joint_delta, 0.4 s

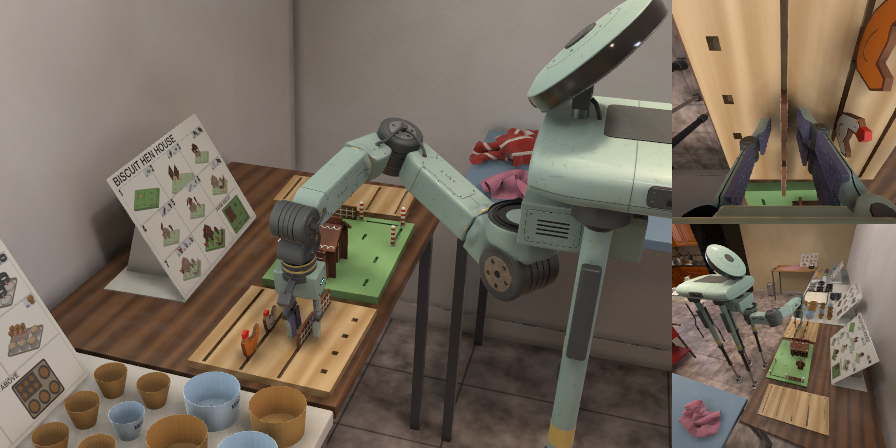R joints 37 111 -85 118 -70 94 -8, 599 138 45, 0 -18 -98, 100 -1 0, 33. Torso joints 556. Base. Camera 116 1370 926, 29 -85 -45, -95 -33 1

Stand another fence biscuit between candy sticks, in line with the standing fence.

R500499499501499499500475
